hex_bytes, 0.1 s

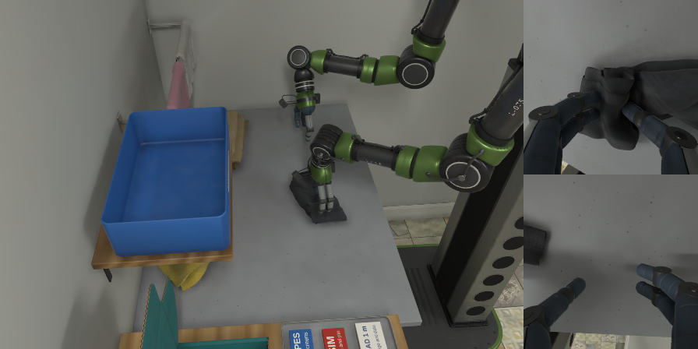R 114 909 1182, 0 100 0, -21 0 98, 60, tips 0 -39 145, 12 38 147, -12 37 146. L 148 971 897, 7 95 -30, -22 31 93, 25, tips 0 22 145, 12 -20 147, -12 -20 147. Base. Camera 1001, -2 68 73, 100 3 0

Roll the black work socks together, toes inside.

8008008008008008008648008008008008008008008008008008217F67AF8007F9BB680080E7F8800800800800800800800800800
